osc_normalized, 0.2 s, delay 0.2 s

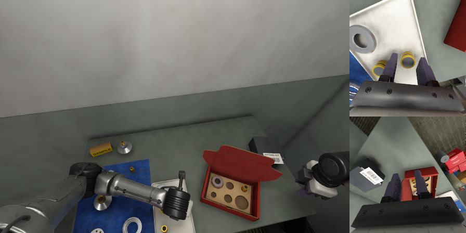R 635 -189 184, 0 0 -100, -96 -30 0, 30. L 362 132 41, 20 6 -98, 30 -95 0, 43. Base. Camera 222 47 767, 52 40 -76, 61 -79 0

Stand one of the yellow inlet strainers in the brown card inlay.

[0.000, 0.000, 0.000, 0.000, 0.000, 0.000, 0.35, -0.001, 0.001, -0.011, 0.000, 0.000, 0.000, 0.60, 0.000, 0.000, 0.000]
